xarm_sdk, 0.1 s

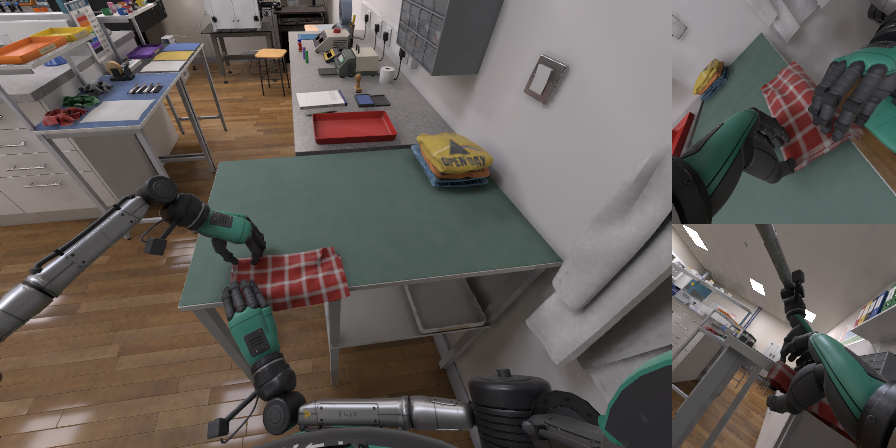R 384 153 891, 82 33 -47, 44 18 88, 66, tips 15 7 124, 21 87 125, 4 87 125, -13 88 121, -27 89 109. L 483 143 920, 0 -2 -100, 2 100 -2, 26, tips 14 -26 124, 21 -67 126, 4 -68 126, -13 -68 122, -27 -69 109. Base. Head -8 45. Camera 92 -11 1422, 68 -10 -73, -14 -99 0
right.set_servo_cartesian([383.5, 153.3, 891.0, 118.3, 0.4, 112.2])
right.set_gripper_position(581)
right.move_thumb(14.5, 6.5, 124.1)
right.move_index(21.2, 87.1, 125.4)
right.move_middle(3.6, 87.3, 125.2)
right.move_ring(-12.9, 87.5, 121.3)
right.move_little(-27.3, 89.0, 109.3)
left.set_servo_cartesian([482.8, 143.1, 919.5, -178.9, 0.2, 179.0])
left.set_gripper_position(233)
left.move_thumb(14.4, -26.0, 124.0)
left.move_index(20.7, -67.0, 125.7)
left.move_middle(3.6, -67.7, 125.7)
left.move_ring(-12.8, -68.1, 121.7)
left.move_little(-27.3, -69.4, 109.4)
base.move(0.0, 0.0, 0.0)
head.move(-8.0, 45.0)

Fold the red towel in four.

right.set_servo_cartesian([399.1, 155.2, 890.7, 118.3, 0.5, 112.2])
right.move_index(21.2, 87.3, 125.4)
right.move_middle(3.7, 86.6, 125.2)
right.move_ring(-12.9, 87.7, 121.3)
right.move_little(-27.4, 90.2, 109.2)
left.set_servo_cartesian([482.9, 143.2, 912.2, -178.9, 0.2, 179.0])
left.set_gripper_position(237)
left.move_thumb(14.5, -25.9, 124.0)
left.move_index(20.6, -66.9, 125.7)
left.move_ring(-12.7, -67.4, 121.6)
left.move_little(-27.3, -69.6, 109.4)
base.move(0.1, 0.0, 0.0)
